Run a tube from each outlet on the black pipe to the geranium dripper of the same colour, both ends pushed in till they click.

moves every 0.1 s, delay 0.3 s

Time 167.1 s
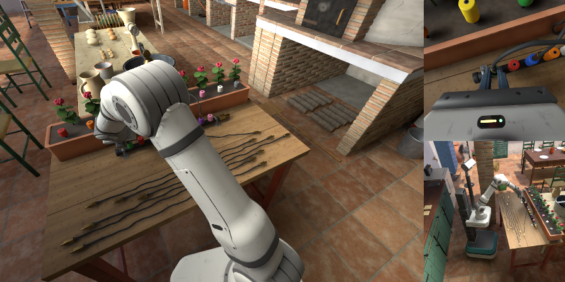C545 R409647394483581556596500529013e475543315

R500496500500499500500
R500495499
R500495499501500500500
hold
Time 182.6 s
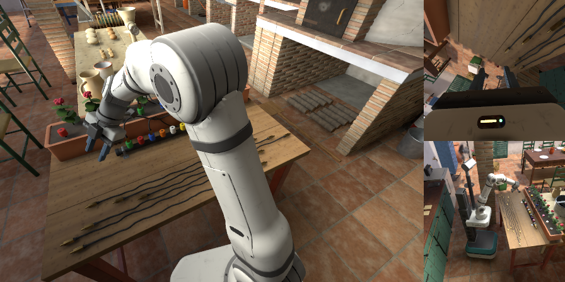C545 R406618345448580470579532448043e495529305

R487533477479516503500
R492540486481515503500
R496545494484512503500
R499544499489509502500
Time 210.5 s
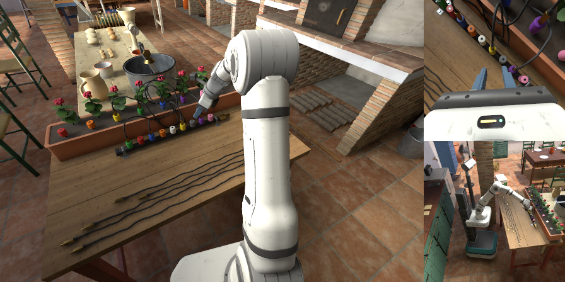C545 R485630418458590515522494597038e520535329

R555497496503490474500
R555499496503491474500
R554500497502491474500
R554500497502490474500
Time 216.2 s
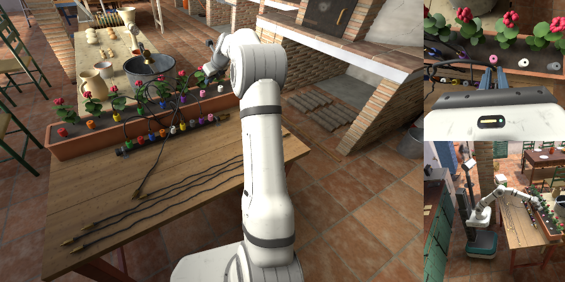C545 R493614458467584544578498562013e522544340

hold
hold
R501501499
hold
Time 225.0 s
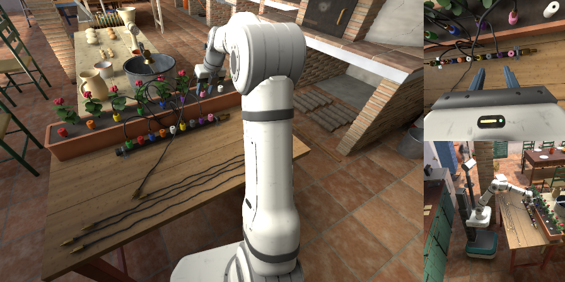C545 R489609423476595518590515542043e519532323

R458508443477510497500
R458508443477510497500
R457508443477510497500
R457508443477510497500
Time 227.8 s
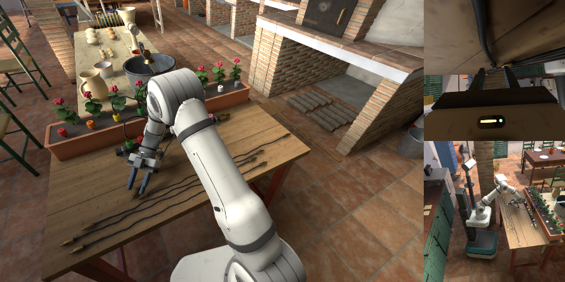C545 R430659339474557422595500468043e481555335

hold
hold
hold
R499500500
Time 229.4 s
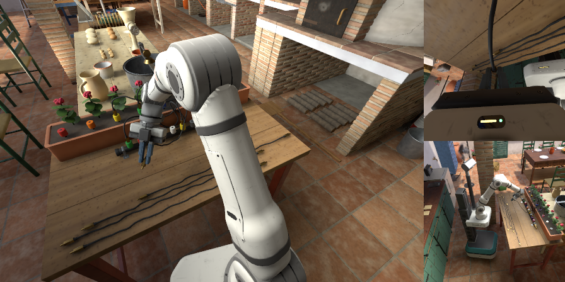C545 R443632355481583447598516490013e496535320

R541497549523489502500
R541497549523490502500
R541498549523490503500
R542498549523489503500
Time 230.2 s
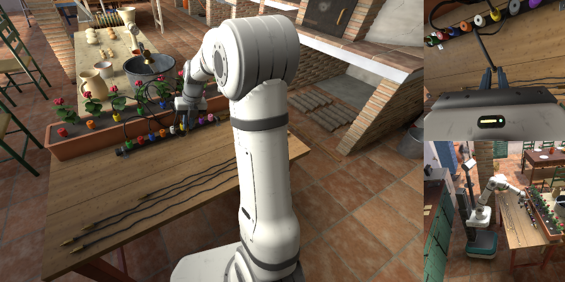C545 R477628395480598503593518533013e513528315

R534508555523490503500
R528514556522490503500
R518520551516493502500
R508525543510496501500
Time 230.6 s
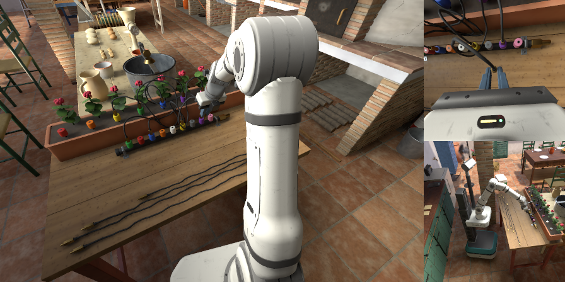C545 R493628417472591531585509552013e520529318

R499523530
R495517518
R496509508
hold
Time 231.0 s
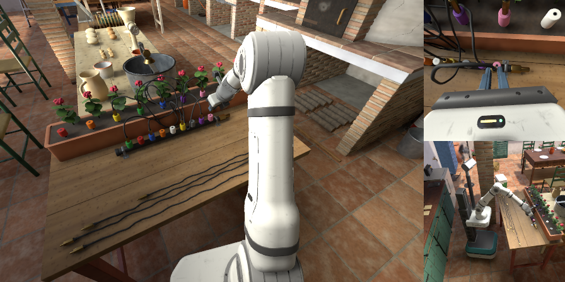C545 R499636437466582545580500561013e524536331

hold
hold
hold
hold
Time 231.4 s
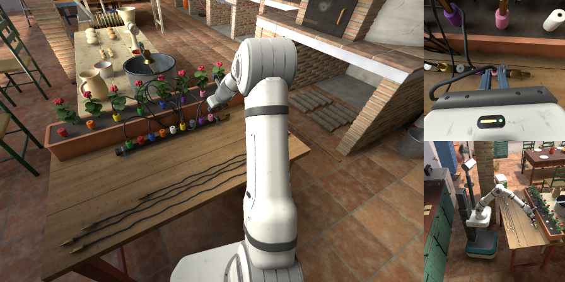C545 R498640440466582546580499560013e524540336

hold
R501504498501500501500
R502508496502500502500
R501507498
R499505501
R498503503
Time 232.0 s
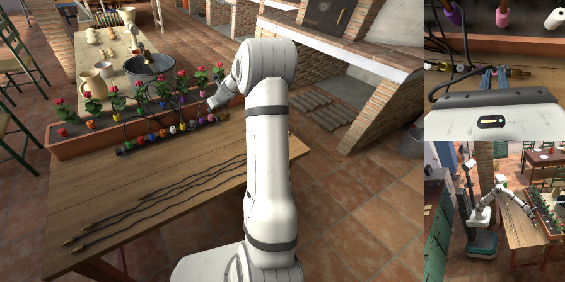C545 R498641439465581546580500560013e524540336

R498503503
R499502501
R499503500
R499505500
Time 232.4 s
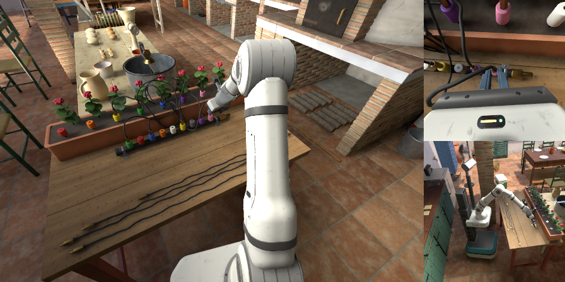C545 R498643440464581547580500560013e524541337

R499508500
R499511500499500499500
R499513500498499499500
R499514501498493499500
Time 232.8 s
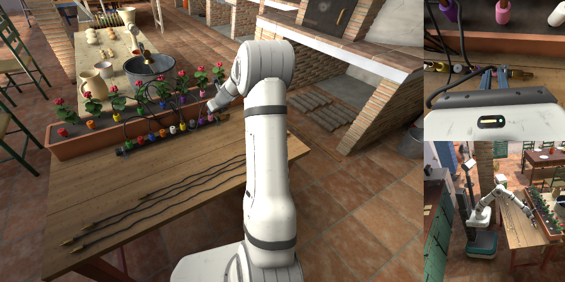C545 R497644440465580548580500560013e524542338

R499516501498486499500
R499517501497478498500
R499518501498473498500
R500518501498478498500
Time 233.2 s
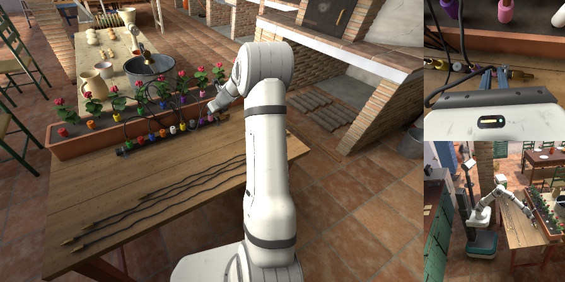C545 R497645441462580545576499565013e524543340

R500518500498488498500
R500519500498504497500
R499520500498518498500
R499519500498525498500
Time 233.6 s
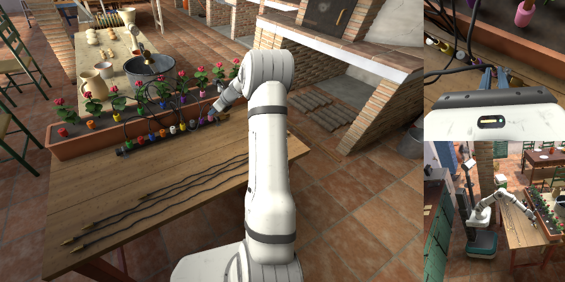C545 R497646441449580531551500586014e527548345

R499519500497525498500
R499518500496518499500
R499516500497510499500
R500510500498504499500
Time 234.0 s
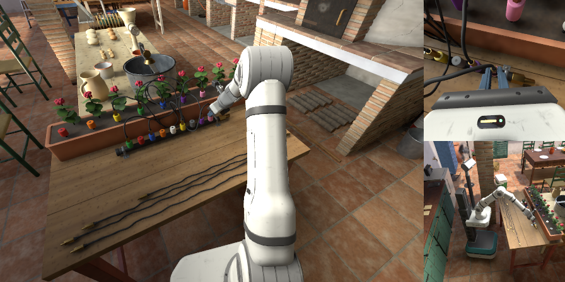C545 R497647441459580543571499570014e525546343

R500505500499502499500
R500501500
R500497499500501500500
hold
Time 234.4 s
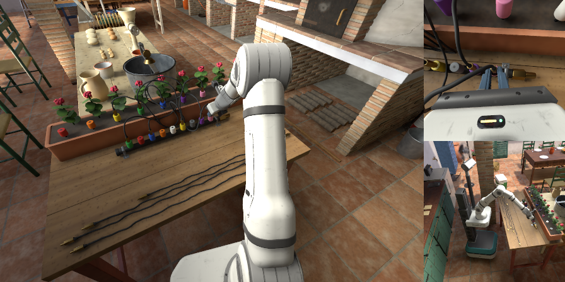C545 R497647441464581547579500561013e524544340

hold
hold
hold
hold
R500497499500500500514
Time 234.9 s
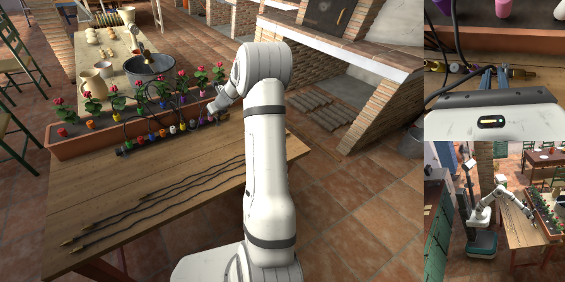C545 R497647440465581547580500560013e523543339

hold
hold
hold
hold
hold
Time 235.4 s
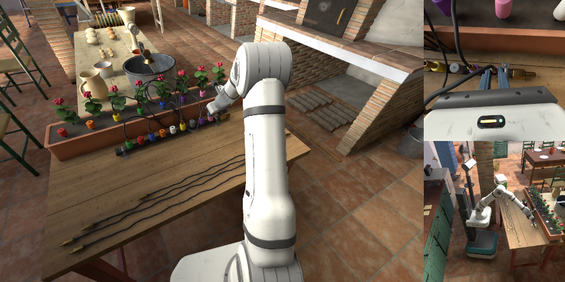C545 R497647440465581547580499560020e523543339

R502496497
R506488493
R511477486500499499500
R517467478499498497500
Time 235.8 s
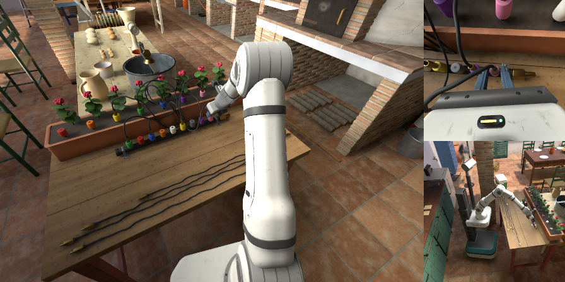C545 R497647440465581547580500560027e523543339

R523466475498495493500
R530473476497490486500
R536483482496487480515
R540490487495487478500
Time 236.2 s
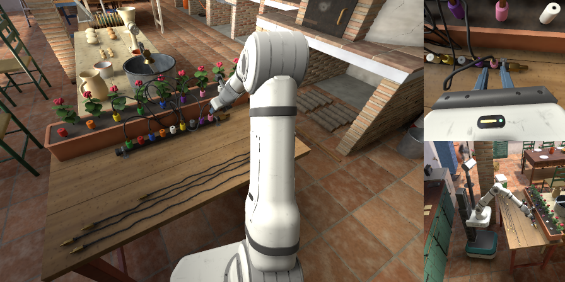C545 R503636433466582546579498562027e525537331

R541493490495487478500
R542495491495486478500
R542496492495486478500
R542498493495486479500
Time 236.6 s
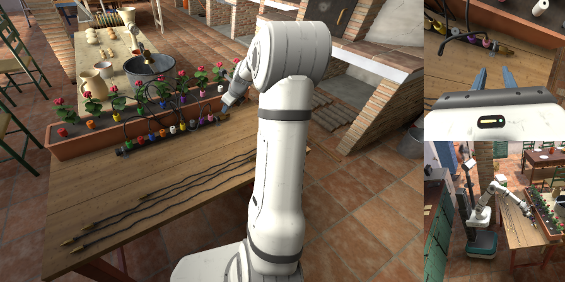C545 R518629426483591537563482575041e528531323

R541499494495487479500
R542499495495487478500
R541499495495487478500
R541500495495486478500
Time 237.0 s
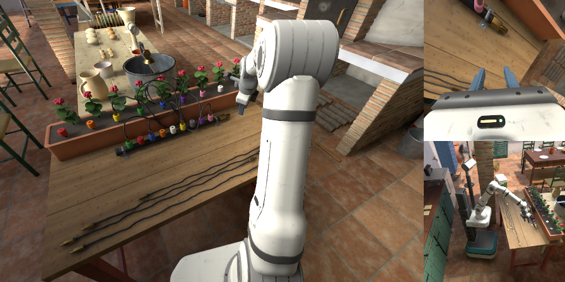C545 R536627423505596529539471587042e530531322

R541501495495486478500
R541501495496487479500
R541502495496487479500
R541504495495487479500
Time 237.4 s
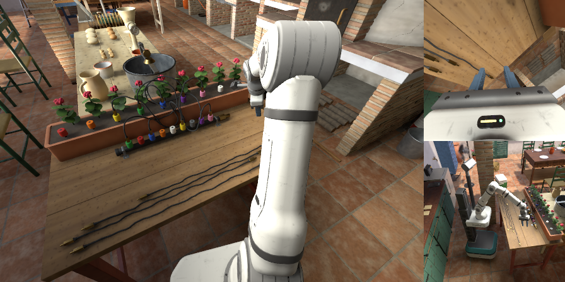C545 R553627420529592526511470595042e531531323

R540507495495487478500
R539509496496486478500
R537514496496486479500
R534520496495487479500
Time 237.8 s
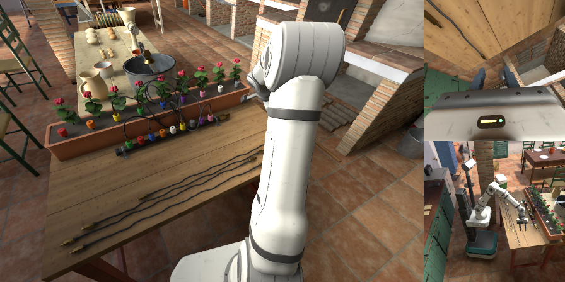C545 R571628419551582528484477596042e533531324

R526528497496488481500
R514536499497489484500
R506535499498493489500
R502528500499497494500
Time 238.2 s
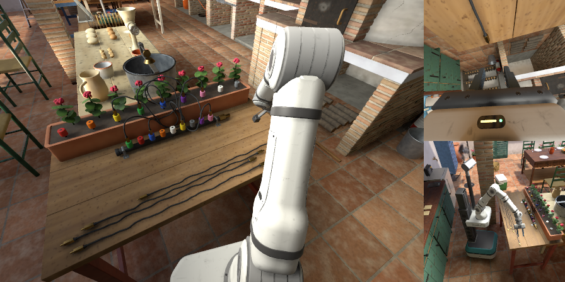C545 R586636417567566535461492592042e536534327

R500517500
hold
R500501500
hold
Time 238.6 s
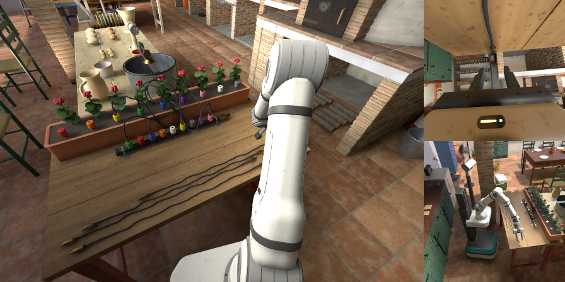C545 R588649417572557539452500588042e538541337

hold
hold
R502508501500500500485
R504518503
R505525503
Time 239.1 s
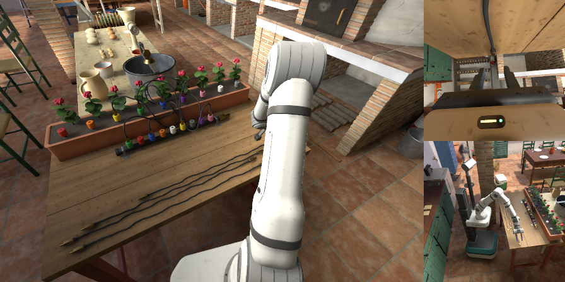C545 R588650417572557539452500588042e538542338

R505524502499501500500
R503517501
R501511501500500500473
hold
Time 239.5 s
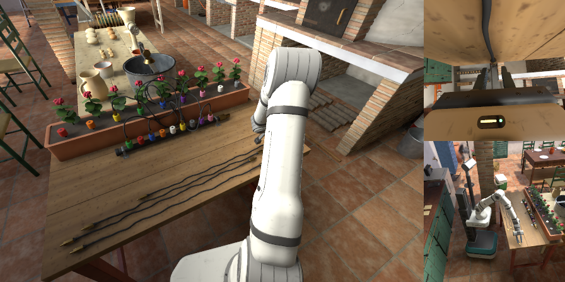C545 R590657418572557539452500588027e539546342

hold
hold
R500500500
R500491500
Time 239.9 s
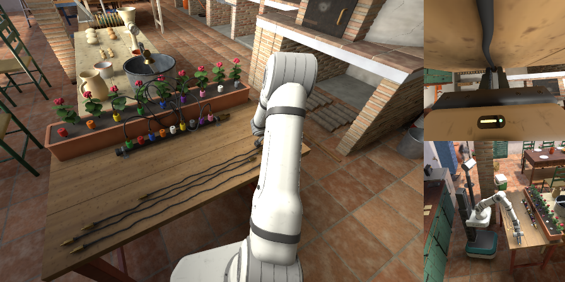C545 R590661418572557539453500588014e540550345

R500478500500501502500
R500461499502505506500
R501449499504509510500
R501445499506512515500
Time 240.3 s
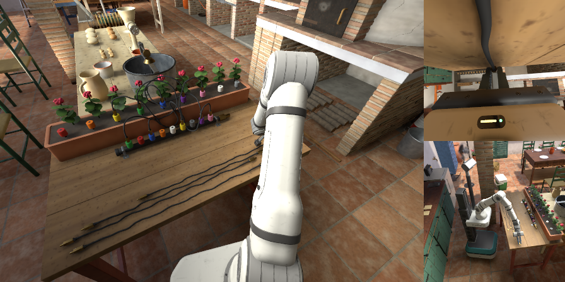C545 R590659418572558539453500588013e540549344

R500446500508515518500
R497448502508516520500
R492450504508516520500
R480457510508516520500
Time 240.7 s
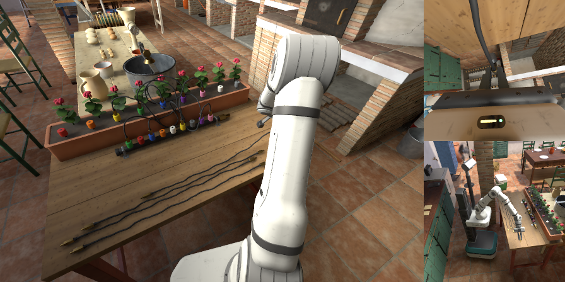C545 R591638418566567533467487593013e539538332

R468466516508516520500
R460476521507516520500
R457481522508516521500
R455486523508516521500
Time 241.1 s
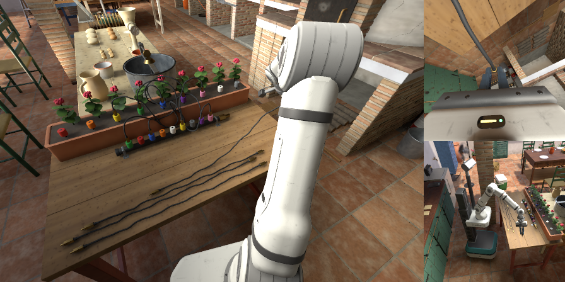C545 R585618421552581528496470595013e538531323

R454489524508516520500
R454491525508516520500
R454492525508516520500
R454493525508516520500
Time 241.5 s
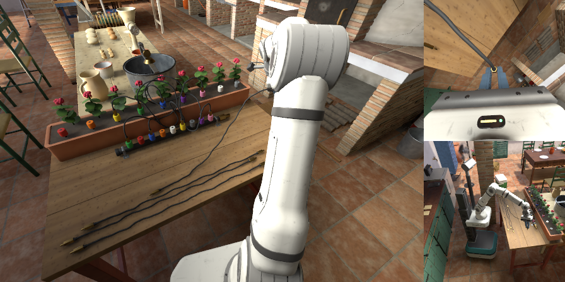C545 R566611430533590527528463589013e536532325

R454495526508516520500
R454497527508516521500
R455498528508516521500
R456501530508516520500
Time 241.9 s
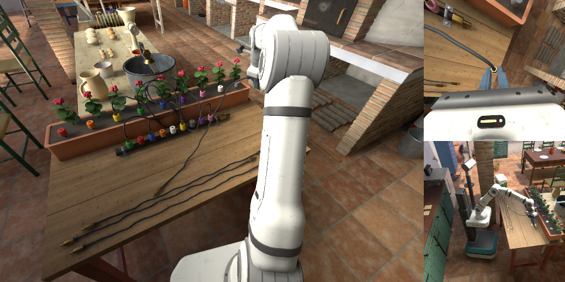C545 R547608441514594532558466574013e533536330

R458505533508516520500
R461510536509516520500
R465515538509516519500
R473522539507513515500
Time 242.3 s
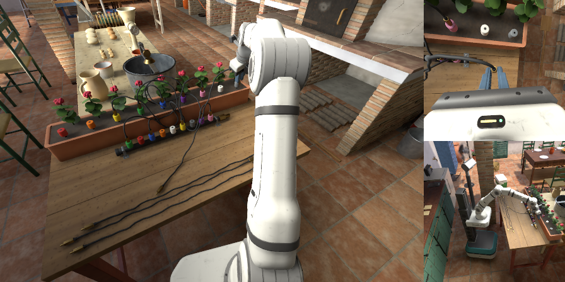C545 R528607453495591541582480554013e530540336

R480527539505508511500
R487525532503504506500
R493517521
R498507509
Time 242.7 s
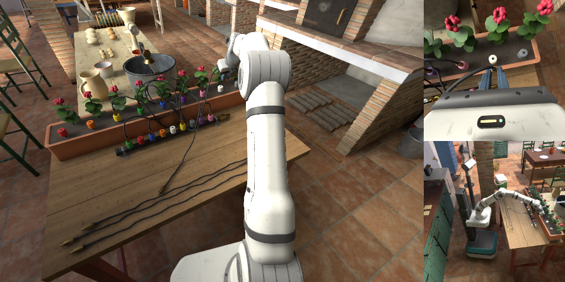C545 R514615469483583552594497535013e527549345

R500503503
hold
hold
hold
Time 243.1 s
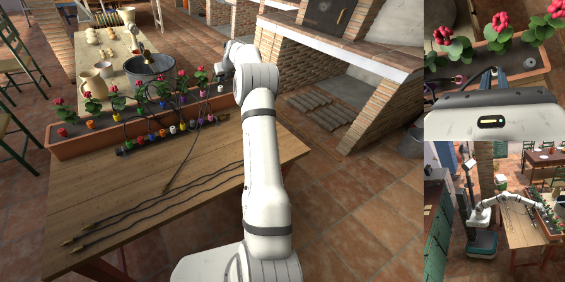C545 R511621477481582554595500533013e525559353

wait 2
R501502497500500501500
R501505495501500502500
R501506497
R500505501
R499504503
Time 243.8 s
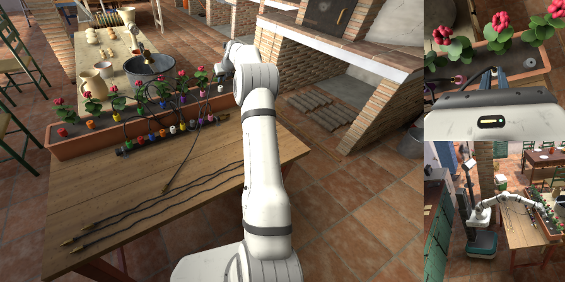C545 R511621476481582554595500533013e525558353

R499502503
R499501501
R500503500
R500505500
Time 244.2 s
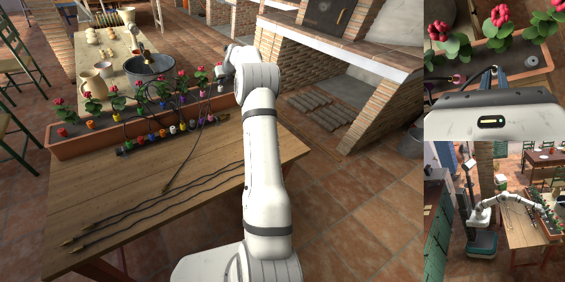C545 R511624476480581555595501533013e526558353

R501507500499500500500
R500510500
R500513500498499499500
R500515500498493499500
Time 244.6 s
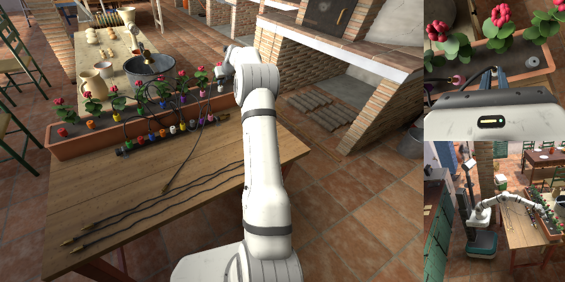C545 R511624477480581555595501533013e526559354

R500516501497486499500
R501517501497478499500
R501517500497473498500
R500517500498478498500
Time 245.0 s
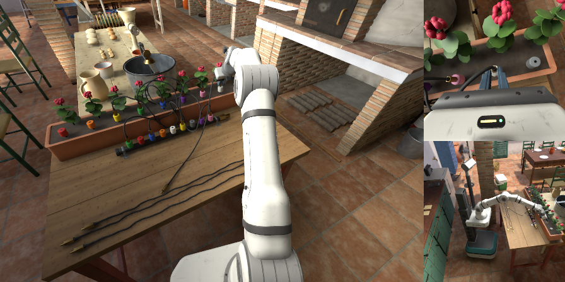C545 R510626477478581555593501536013e526560355

R500518500497488498500
R500519500497504498500
R500520500497518499500
R500519500497525499500
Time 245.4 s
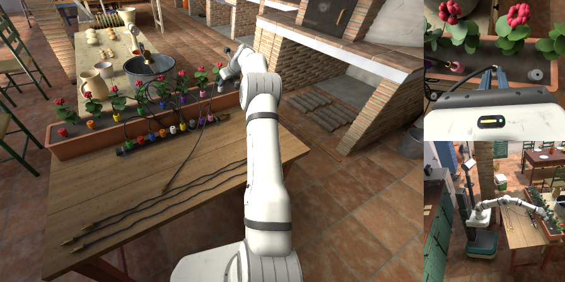C545 R510626478462581545577501564013e530568360

R500519500496524499500
R500518500496517500500
R500517500497510500500
R500511500
